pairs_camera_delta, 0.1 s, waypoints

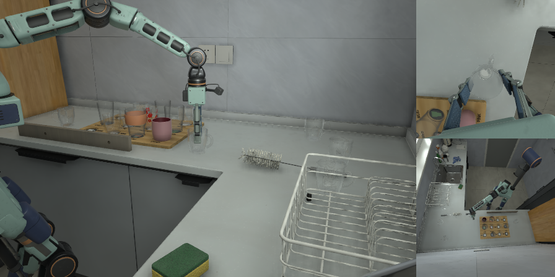R -37 -15 1251, 1 95 31, -2 31 -95, 73. Base. Camera 447, -1 -95 -31

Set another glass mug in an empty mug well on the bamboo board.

position x=+0 y=-10 z=-3 rotation rx=+0.1 ry=-0.4 rz=-0.1 grip=-16 | base forward=+0 left=+0 turn_left=+0.0
